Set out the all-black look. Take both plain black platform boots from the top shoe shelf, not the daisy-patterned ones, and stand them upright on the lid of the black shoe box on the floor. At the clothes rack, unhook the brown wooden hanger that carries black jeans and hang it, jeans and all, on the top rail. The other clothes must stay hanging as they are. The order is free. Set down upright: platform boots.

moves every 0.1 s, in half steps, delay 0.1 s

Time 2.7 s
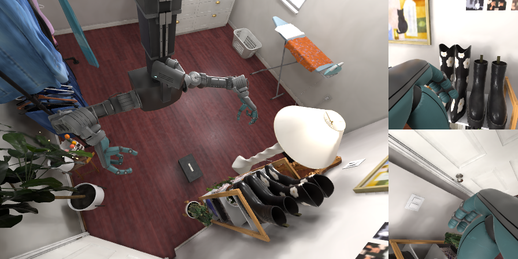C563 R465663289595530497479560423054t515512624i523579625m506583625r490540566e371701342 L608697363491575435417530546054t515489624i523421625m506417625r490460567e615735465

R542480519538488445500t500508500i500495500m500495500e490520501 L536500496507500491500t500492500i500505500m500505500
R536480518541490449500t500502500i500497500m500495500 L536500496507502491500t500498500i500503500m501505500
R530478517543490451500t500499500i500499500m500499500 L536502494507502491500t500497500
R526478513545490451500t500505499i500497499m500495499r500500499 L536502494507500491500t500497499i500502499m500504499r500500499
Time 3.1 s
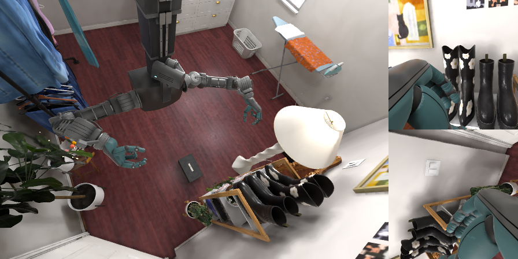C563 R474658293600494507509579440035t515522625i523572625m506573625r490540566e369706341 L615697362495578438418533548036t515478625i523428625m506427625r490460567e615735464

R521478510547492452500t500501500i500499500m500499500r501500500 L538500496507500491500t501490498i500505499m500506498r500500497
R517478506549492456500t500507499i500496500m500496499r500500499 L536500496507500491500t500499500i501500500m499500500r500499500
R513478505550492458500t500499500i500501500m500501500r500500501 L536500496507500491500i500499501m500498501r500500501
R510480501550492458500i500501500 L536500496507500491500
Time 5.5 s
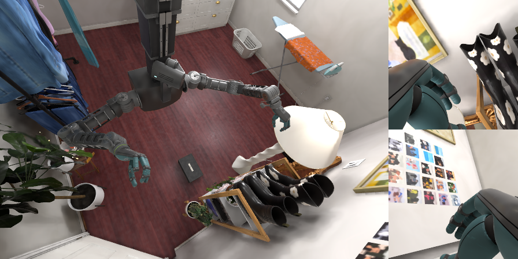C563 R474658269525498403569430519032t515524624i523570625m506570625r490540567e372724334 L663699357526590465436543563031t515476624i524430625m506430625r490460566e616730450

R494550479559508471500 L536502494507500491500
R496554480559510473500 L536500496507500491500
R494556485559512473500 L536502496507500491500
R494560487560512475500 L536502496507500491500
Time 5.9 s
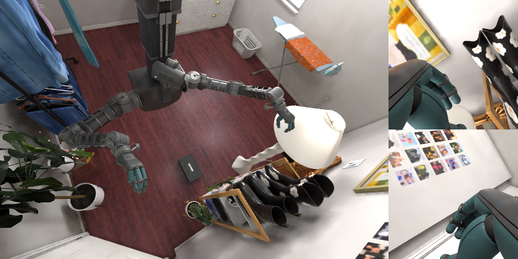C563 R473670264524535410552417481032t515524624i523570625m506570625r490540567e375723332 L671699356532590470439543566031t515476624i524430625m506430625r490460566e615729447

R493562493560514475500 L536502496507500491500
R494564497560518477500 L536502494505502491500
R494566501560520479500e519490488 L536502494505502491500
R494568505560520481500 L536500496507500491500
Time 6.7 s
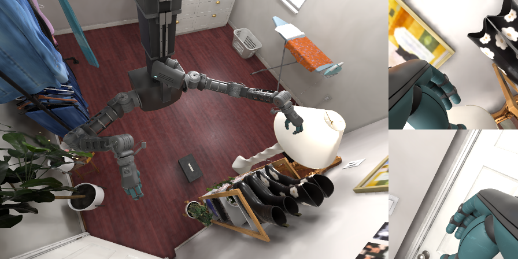C563 R471698265526586457515452414032t515524624i523570625m506570625r490540567e382722327 L686700355542588478445544571031t515476624i524430625m506430625r490460566e614725440

R500502502502500500500
R500500500
hold
hold
B500500499
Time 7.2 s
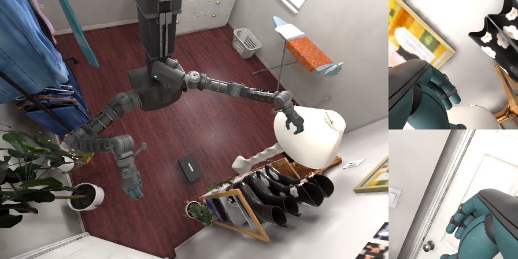C563 R470699265527588461514456411032t515524624i523570625m506570625r490540567e382722327 L687700355542588479445544571031t515476624i524430625m506430625r490460566e614725440

B504500491
B512500476
B520500458
B526501444
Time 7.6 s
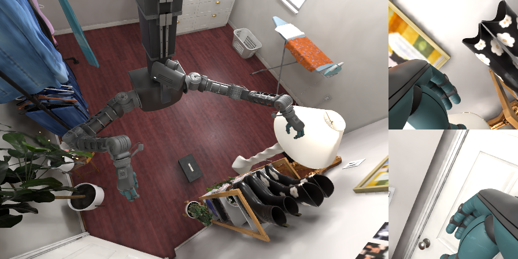C563 R464700263525588460509456411032t515524624i523570625m506570625r490540567e380722328 L684700343541588477448544574031t515476624i524430625m506430625r490460566e615725434

B530502435
B532503432
B531505434
B527506441
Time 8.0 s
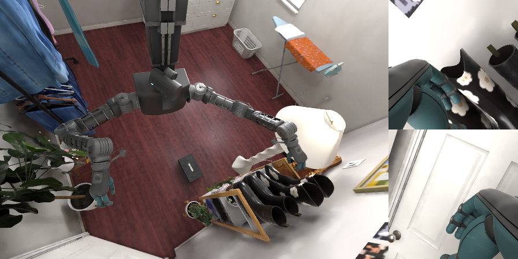C563 R438699257517588455492456410032t515524624i523570625m506570625r490540567e369722336 L670700293536588469463544582031t515476624i524430625m506430625r490460566e619725398

B521505452
B514504468
B506502485
hold
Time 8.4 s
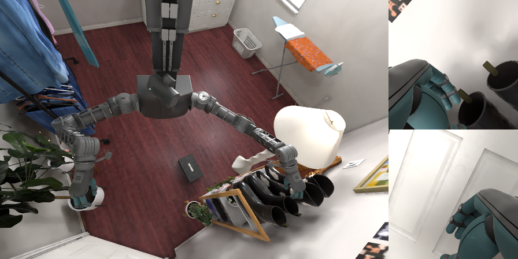C563 R422699256511588454481456412032t515524624i523570625m506570625r490540567e362722345 L656700263532588465474544586031t515476624i524430625m506430625r490460566e619725370

hold
hold
hold
hold
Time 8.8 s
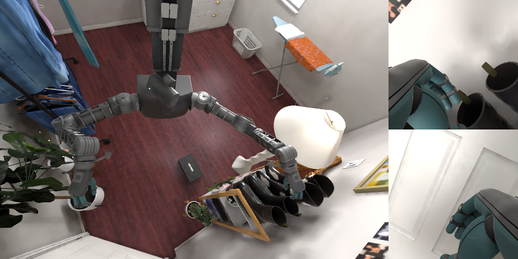C563 R422699257511588454481456412032t515524624i523570625m506570625r490540567e362722346 L656700264532588465474544586031t515476624i524430625m506430625r490460566e619725369

hold
L503512494
L508524485
L512540479
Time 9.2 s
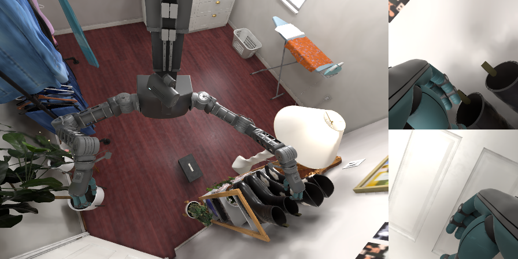C563 R422699257511588454481456412032t515524624i523570625m506570625r490540567e362722346 L657701263532588465474544586031t515476624i524430625m506430625r490460566e619725369

L511550475
L510552481
L505546489500502500500t500499500m500501500
L502540498i500501500
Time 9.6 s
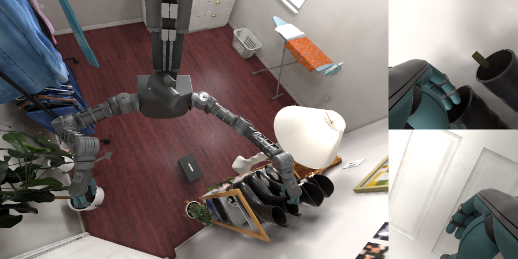C563 R422699257511588454481456412032t515524624i523570625m506570625r490540567e362722346 L659711258532588465474544586031t515476624i524430625m506430625r490460566e618729368

L500538500i499500500
L500530500t500495499i500502500m500503499r500500499
L502520500t500499500m500502500
L502510500t500495499i500502500m500503499
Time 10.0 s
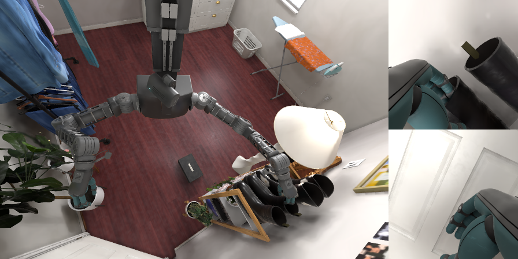C563 R422699257511588454481456412032t515524624i523570625m506570625r490540567e362722345 L659718258532588465475544586026t515473624i524431625m506432625r490460566e620733371

L500504500t500502500i500499500m500499500
Li500501500m500499500r500500501
Lt500503501i500504500m500504501
Lm500504500
Li500502500m500505500
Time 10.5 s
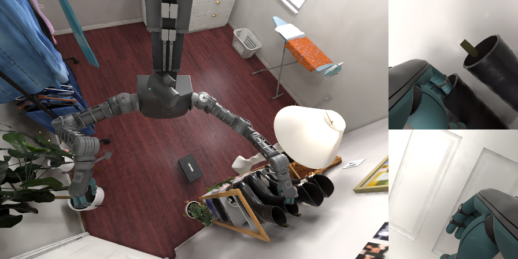C563 R422699257511588454481456412032t515524624i523570625m506570625r490540567e362722346 L659719258532588465474544586026t515474624i524433625m506433625r490460566e620734371

Li500499500m500505500
hold
Li500499500m500505500
Lm500505500
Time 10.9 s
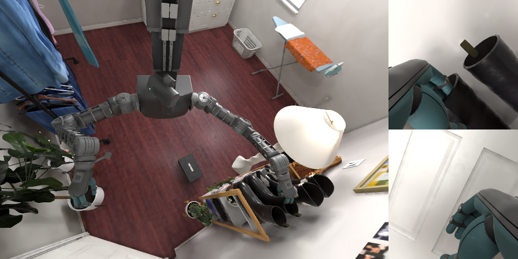C563 R422699257511588454481456412032t515524624i523570625m506570625r490540567e362722346 L659719258532588465474544586023t515475625i524433625m506440625r490460566e620734371

Lm500505500
Lm500505500
Lt500498500
Lt501490498i499504499m500503498r500500499
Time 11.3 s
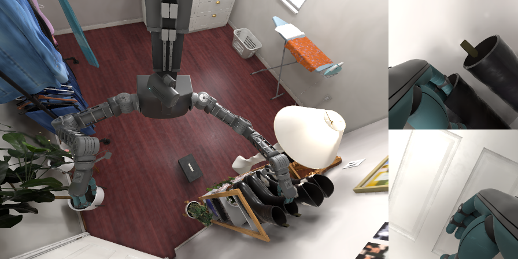C563 R422699257511588454481456412032t515524624i523570625m506570625r490540567e362722346 L659719258532588465475544586021t515475625i524433625m506445626r490460566e620734371

Lt502480494i499509497m499508495r500500497
Lt502474491i498513496m499512493
Lt501481494i499507498m499510494r500500497
Li500506499m499512493r500500497
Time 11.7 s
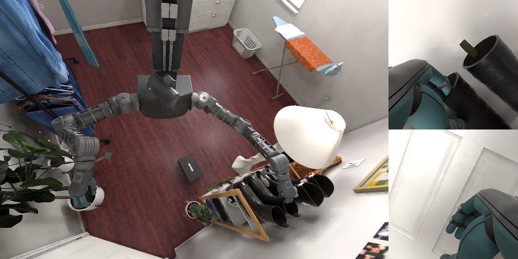C563 R422699257511588454481456412032t515524624i523570625m506570625r490540567e362722346 L659719258532588465475543586010t515468623i523439623m507446625r490460564e620734371

Li500505499r500500497
Lt502479492i499507498m498513493r500500497
Lt502476491i499509497m497515492r500500497
Lt503474489i499510497m497516491
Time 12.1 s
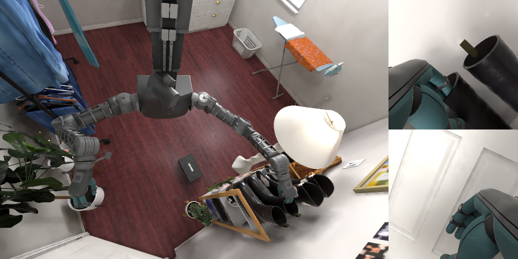C563 R422699257511588454481456412032t515524624i523570625m506570625r490540567e362722346 L659719258532588465474543586010t515468623i523439624m508446625r490460560e620734371

Lr500499498
L495494511
L490488519m496516491r500499498
L485480532
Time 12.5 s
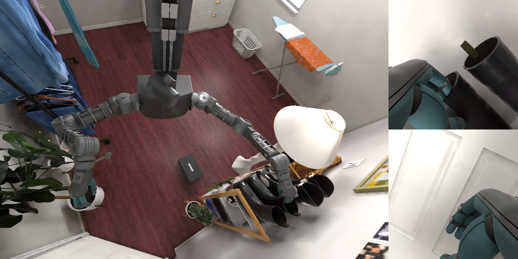C563 R422699257511588454481456412032t515524624i523570625m506570625r490540567e362722346 L659718259532588465474543586008t516467623i523441623m509446625r490459558e620734371

L482472540
L479464547t503473489i499509498m497519490r499498499
L475458547
L472452552t503470488i499505499
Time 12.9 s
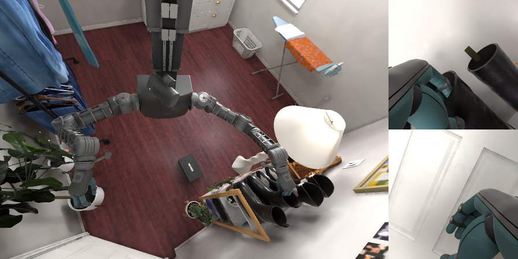C563 R422699257511588454481456412032t515524624i523570625m506570625r490540567e362722345 L654713268532588465474543586006t516468624i523445623m507449624r490458556e623734377

L468446558t503468487m498516492e517488540
L461456569e520488554
L455470580500498500500t501467486i499507498
L451484586
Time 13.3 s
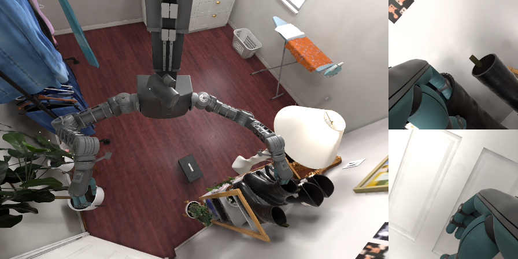C563 R422699257511588454481456412032t515524624i523570625m506570625r490540567e362722345 L647704281532588465474544586004t518468624i522445623m506451625r489457556e627732385

L450490588500498500500
L452490588
L452492588500498500500i500505498m498517490
L452492588
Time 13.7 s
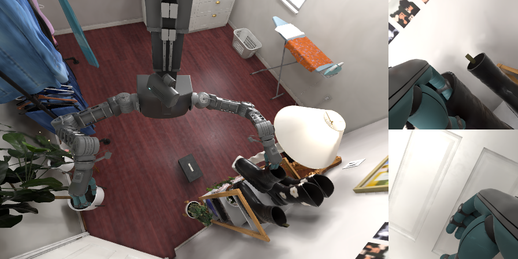C563 R422699257511588454481456412032t515524624i523570625m506570625r490540567e362722346 L636703300533588465473544586005t516468625i522446623m507450626r489457556e631730403

L451490586
L458490575e490462592
L465492562500498500500e488472572
L473492545e490482551
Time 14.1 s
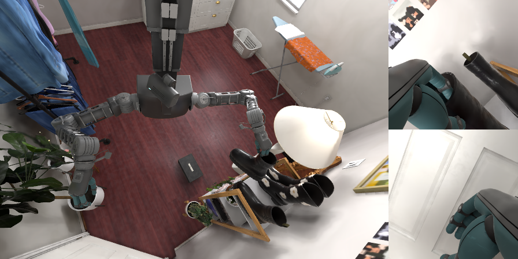C563 R422700257511588454481456412032t515524624i523570625m506570625r490540567e362722346 L626703317534588466473544586005t516468625i523446623m506450626r489457556e630721424

L482492532e492490537
L492494517t501466485i500504499e494492521
Le497500508
L502494500
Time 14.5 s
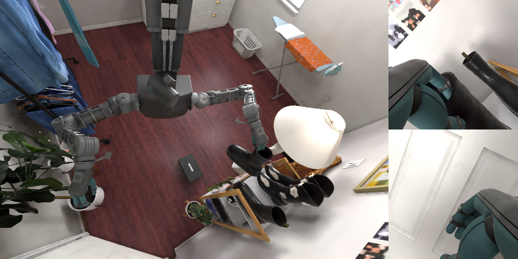C563 R422699257511588454481456412032t515524624i523570625m506570625r490540567e362722345 L623702323534588466472544585005t516468625i523446624m506450626r489457556e628718432

L502494500498500500500
hold
hold
hold
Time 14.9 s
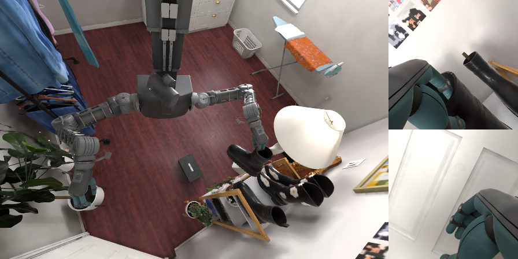C563 R422699257511588454481456412032t515524624i523570625m506570625r490540567e362722345 L623702323533588465472544585005t516468625i523446624m506450626r489457556e628718433

hold
hold
L502494500
hold
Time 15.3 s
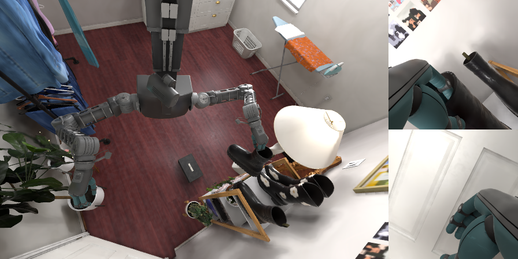C563 R422699257511588454481456412032t515524624i523570625m506570625r490540567e362722345 L623702323533588465472544585005t516468625i523446624m506450626r489457556e628718433

hold
hold
B500500502
B500500508
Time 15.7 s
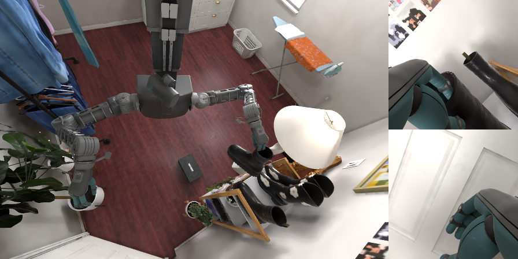C563 R422699257511588454481456412032t515524624i523570625m506570625r490540567e362722345 L623702323533588465472544585005t516468625i523446624m506450626r489457556e628718433

B500500518
Lt500466485 B500500527
L500494502500500498500 B500500536
B500500544
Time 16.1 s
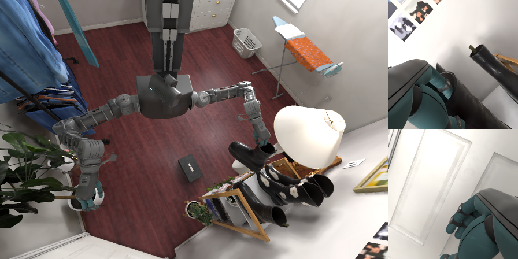C563 R432699253514588455486456411032t515524624i523570625m506570625r490540567e365722340 L628702331535588467467544583005t515468625i523446624m506450626r489457556e627718439

B500500552
B500500559
B500500566
B500500571
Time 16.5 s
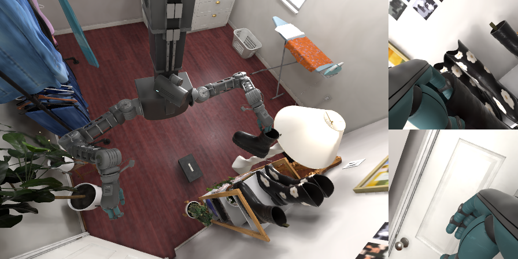C563 R458699246521588457501456410032t515524624i523570625m506570625r490540567e378722322 L640702355540588473454544577005t515468625i523446624m506450626r489457556e622718460

B501500576
L500496500 B501500579
B501500582
B500500583
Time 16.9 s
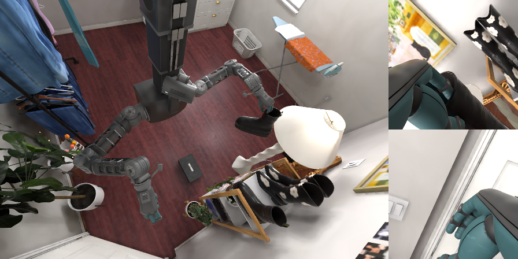C563 R497699244530588463521456413032t515524624i523570625m506570625r490540567e400722300 L649702390545587483438545565005t515468625i523446624m506450626r489457556e608718488

Li499503499m498518489 B500500583
B500500582
B500500580
B500500577
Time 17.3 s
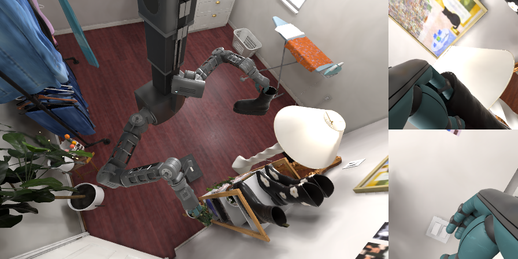C563 R538699251538588472542456420032t515524624i523570625m506570625r490540567e431722282 L650702430548587495424544548005t515467625i523446624m507450626r489457556e586718516

B500500574
B500500569
B500500563
B500500556
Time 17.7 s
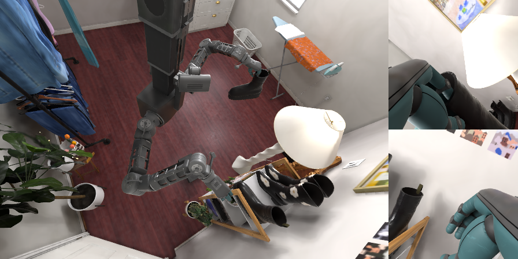C563 R571699266543588481558456431032t515524624i523570625m506570625r490540567e461722273 L642702465548587505416544530005t515468625i523446624m507450626r489457556e561718535

B500500548
B500500540
B500500532
B500500523
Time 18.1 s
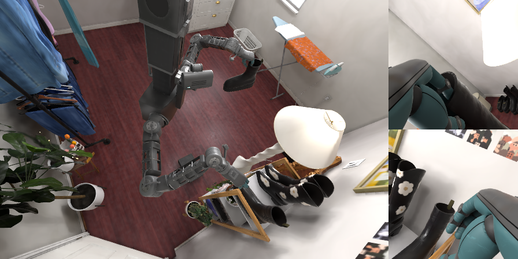C563 R590699279545588487567456440032t515524624i523570625m506570625r490540567e482722271 L633702485547588512412544519005t515468625i523446624m507450626r489457556e542718544

B500500514
hold
hold
hold
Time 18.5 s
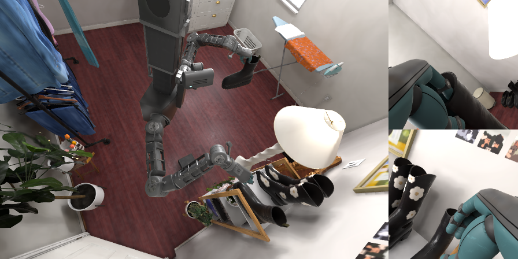C563 R595699282546588488569456442032t515524624i523570625m506570625r490540567e488722271 L631702491546588514412544515005t515468625i523446624m507450626r489457556e536718547

hold
hold
R514500482
R528498463 Lt500466484i500502499
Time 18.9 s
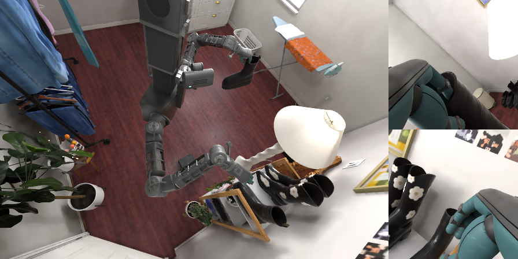C563 R595699282546588488569456442032t515524624i523570625m506570625r490540567e488722271 L631702490546588514412544515005t515467625i523446624m507450626r489457556e536718547

R546496440500498500500
R556496425
R561496419500498500500
R563496416500498498500
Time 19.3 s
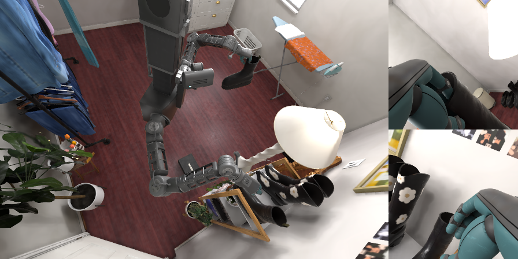C563 R605699268546588489570457443032t515524624i523570625m506570625r490540567e493722271 L631702490546588514412544515005t515467625i523445624m507450626r489457556e536718547

R563496416498498498500
R559496419498498498500e550484516
R549494434e544484517
R535496454500498498500e530486513
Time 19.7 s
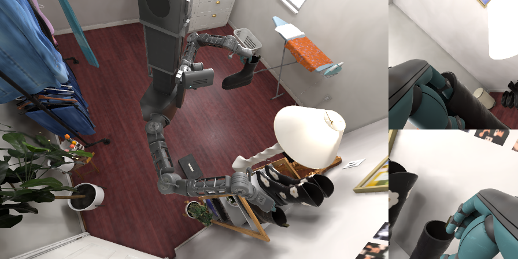C563 R616698253546588490571457444032t515524624i523570625m506570625r490540567e503721274 L631702490546588514412544515005t515467625i523445624m507450626r489457556e536718547

R519498476e519494508
Re504496502
Li500502500m497519488
hold
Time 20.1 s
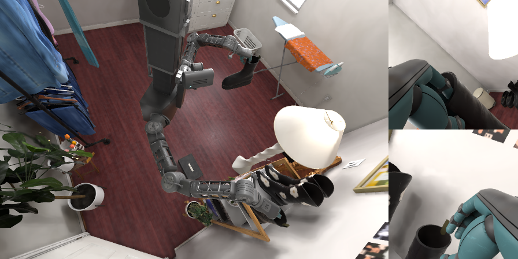C563 R621698247547588490571456445032t515524624i523570625m506570625r490540567e508719276 L631702490546588514412544515005t515467625i523445624m507450626r489457556e536718547

R504502502
R512508501
R522518501
R536530500
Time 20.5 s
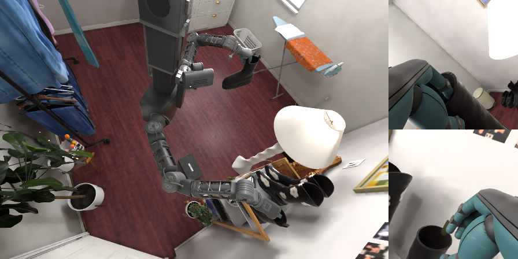C563 R623699247547588490571456445032t515524624i523570625m506570625r490540567e508719277 L631702490546588514412544515005t515467625i523444624m506450626r489457556e536718547

R546538499500498500500
R548542501
R544542501498498500500
R532544500
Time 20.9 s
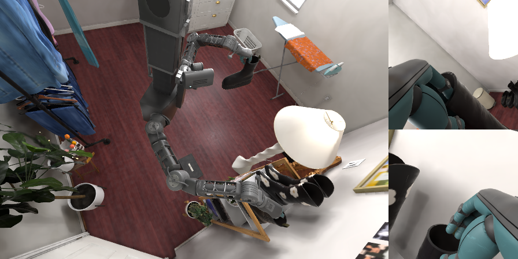C563 R632707247547588491571456445032t515524624i523570625m506570625r490540567e514721279 L631702490546588514412544515005t515467625i523444624m506450626r489457556e536718547

R518542500
R508540499t500505500i500498500m500498500r500500499
R502536500t500503500m500497500
R500528502t501508498i500496499m500496499
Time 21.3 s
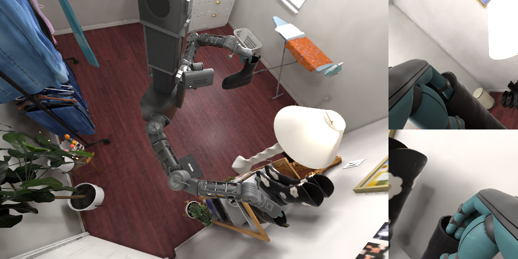C563 R635716246547588490572456446028t515526624i523569625m506569625r490540566e515724279 L631702490546588514412544515005t515467625i523444624m506450626r489457556e536718547

R500520502t500499500i501500500m501500500
Rt500507499i500497500m500497500r500500499
Rt501512497i499494499m500495498r500500497
Rt500498500i500501500m500501500r500500501
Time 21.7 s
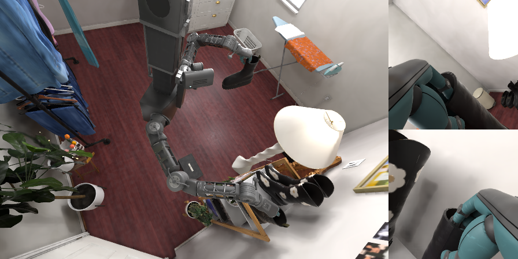C563 R635719247547588490572456446021t515531623i524566625m506566625r490540565e514727279 L631702490546588514412544515005t515467625i523444624m506450626r489457556e536718547

R500500500t500501500i500498500m500499500r500500501
Rt501508498i499494499m500495499r500501498
Rt502520493i499488497m499489496r500500497
Rt502520492i499488496m499490496r500500497
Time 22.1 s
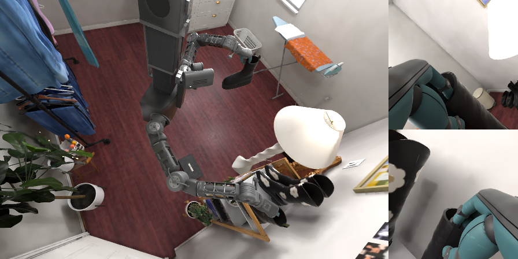C563 R635719246547588490572456446011t516537622i523563625m506562623r490541564e514727279 L631702490546588514412544515005t515467625i523444624m506450626r489457556e536718547

Rt501513495i499491497m500496498r500500497
Rt501515494i498490497m500495498
R500498502500498500500t501518492i498489496m500493497r500500497
Rt501517492r500501497
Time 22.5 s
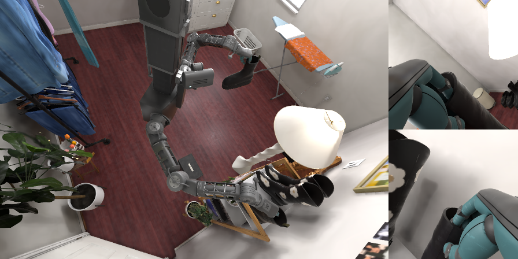C563 R635720246546588490572456446007t516539621i523562624m506559622r490541560e514727279 L631702490546588514412544515005t515467625i523444624m506450626r489457556e536718547

Rt502520492i499486496m500490497
Rm500490496r500501498
R500500502i499486496m499489496r500501498
R499498506t501521491i498484495m499488495
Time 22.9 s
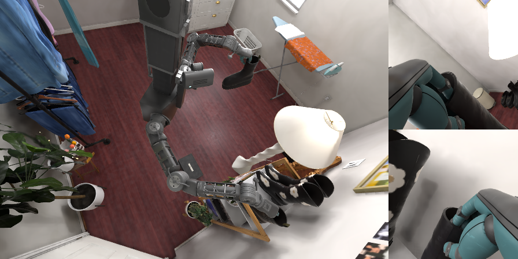C563 R635719246546588491572457446005t517540622i523562625m507559623r490542557e514727279 L631702490546588514412544515005t515467625i523444624m506450626r489457556e536718547

R493492513r500501499
R487486524t501522490m499487494
R480478533
R476470541
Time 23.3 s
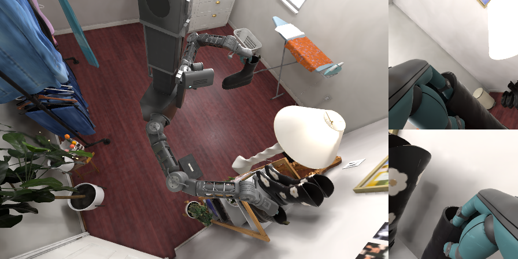C563 R633717249546588491572456446004t516540622i523560625m506558624r490543556e513726278 L631702490546588514412544515005t515467625i523444624m506450626r489457556e536718547

R475464545
R473460545t503524489m500488494e481486492
R471454550500500498500e481480492
R466452556t503527487i499489496m500489495
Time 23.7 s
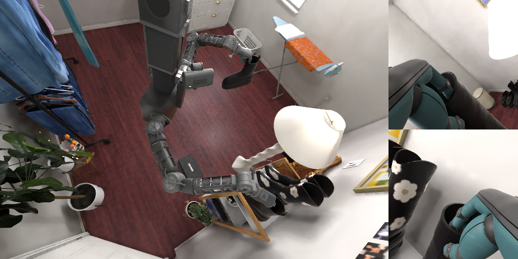C563 R628711259546588491572457446003t515538623i522556624m505556623r490543556e509725277 L631702491546588514412544515005t515467625i523444624m506450626r489457556e536718547

R461458569
R458472577500502500500
R457482583
R457490585502502500500t505529487m499487494
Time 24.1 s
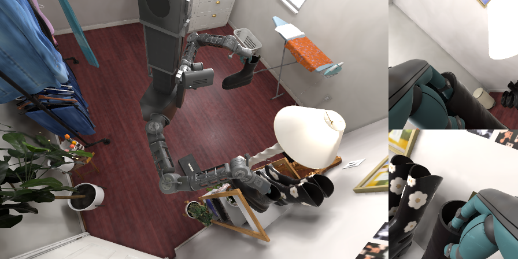C563 R619704274546588490571456446003t514538623i523555624m506557624r490543556e505723275 L631702490546588514412544515005t515467625i523444624m506450626r489457556e536718547

R455492586
R457492585500502500500
R457492585500502498500
R457492585m501485492e498488500
